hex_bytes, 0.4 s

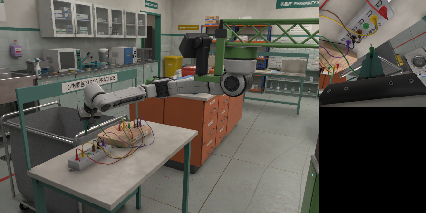R -357 429 1179, -32 86 41, -85 -7 -52, 5. Base. Camera 625, 0 26 96, 100 -1 0

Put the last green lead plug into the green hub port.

97B7F6B2B81067770CFF0800800800
